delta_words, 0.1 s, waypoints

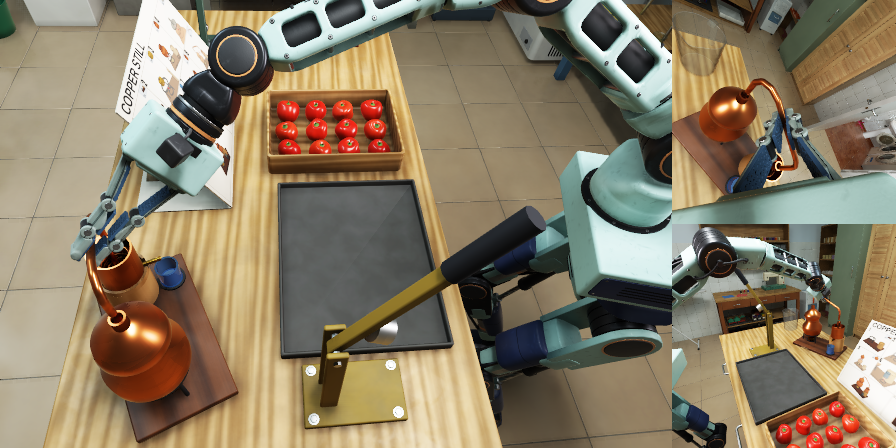R -261 480 298, -62 54 -57, -67 -74 3, 8. Base. Camera 1597, 5 81 58, 100 -6 0

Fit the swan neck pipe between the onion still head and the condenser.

R left 2 near 2 ccw 2 close 8 B500500500
